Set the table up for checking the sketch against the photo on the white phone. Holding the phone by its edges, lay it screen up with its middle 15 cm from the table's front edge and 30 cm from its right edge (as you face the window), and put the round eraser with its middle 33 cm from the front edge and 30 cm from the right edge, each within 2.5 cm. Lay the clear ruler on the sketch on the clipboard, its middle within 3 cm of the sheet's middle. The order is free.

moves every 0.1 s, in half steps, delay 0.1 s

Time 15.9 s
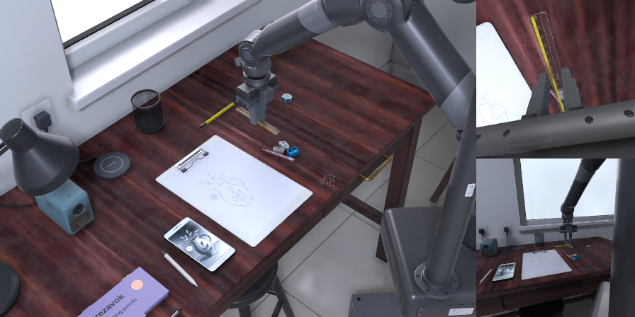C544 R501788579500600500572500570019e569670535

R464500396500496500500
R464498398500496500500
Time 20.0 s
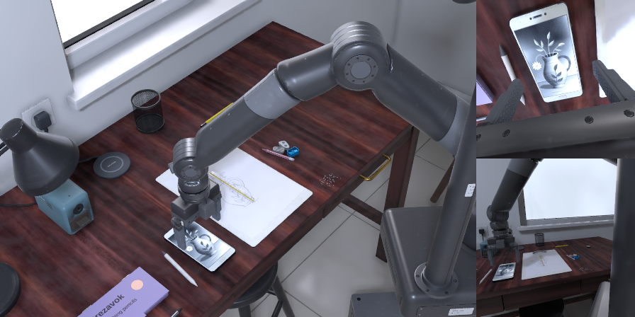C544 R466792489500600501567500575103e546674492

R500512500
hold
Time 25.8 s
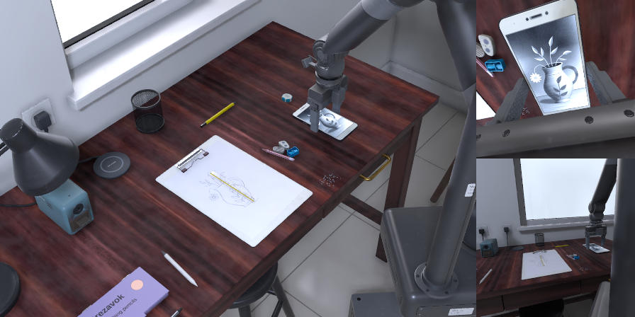C544 R553789587500600500568500574085e597656537

R533538537
R519538523
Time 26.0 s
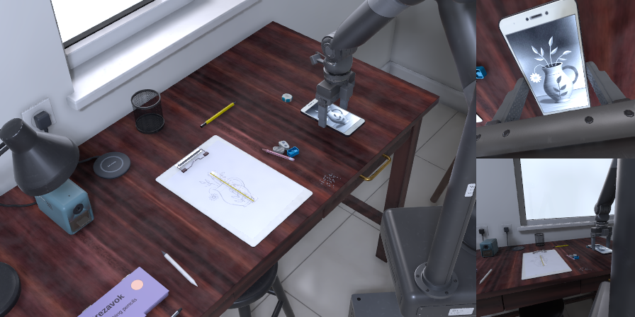C544 R557794591500600500568500574085e597658541

R509534512
R504530505
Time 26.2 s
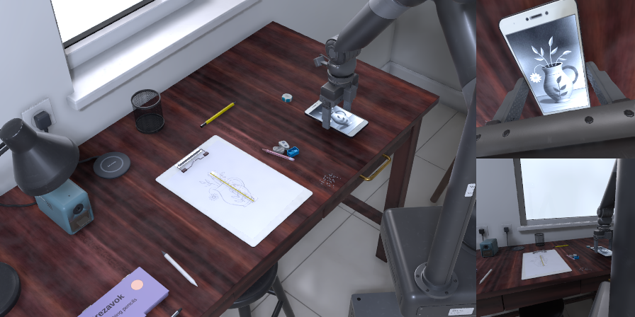C544 R558798593500600500568500574085e597660544

R503522501
R500516500
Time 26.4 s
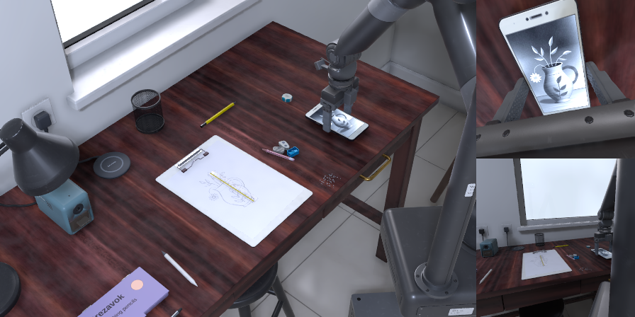C544 R558800593500600500568500574085e596662545

R499508498
hold
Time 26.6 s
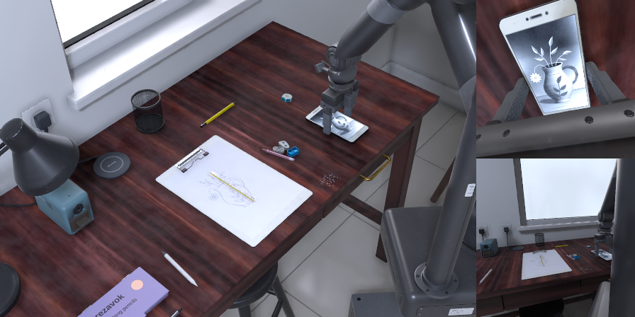C544 R558801593500600500568500574085e596662545

hold
R500504500500500500516
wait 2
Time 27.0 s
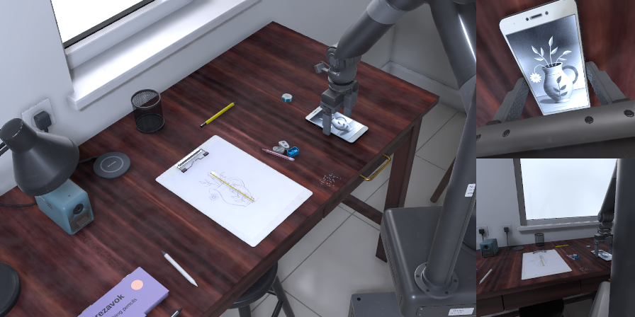C544 R558801593500600500568500574085e596662545

hold
hold
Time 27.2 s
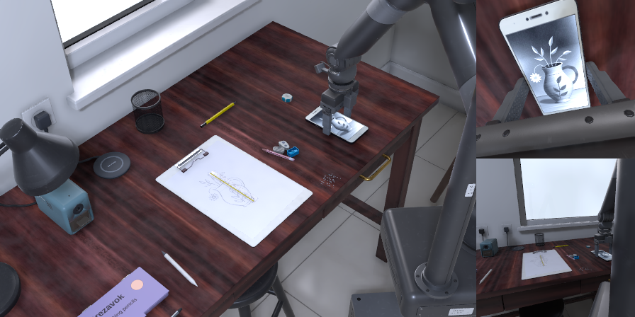C544 R558802593500600500568500574098e595663546

hold
R500500500
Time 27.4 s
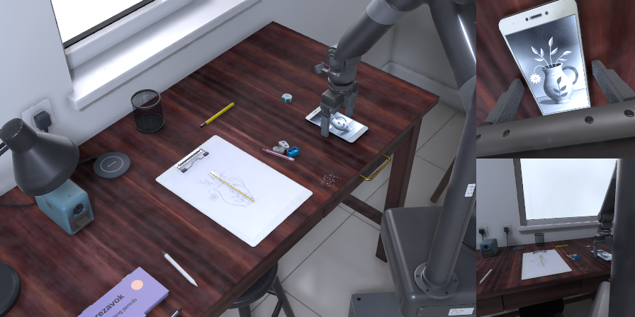C544 R558802593500600500568500574101e595663546

hold
R500492500
R500480500
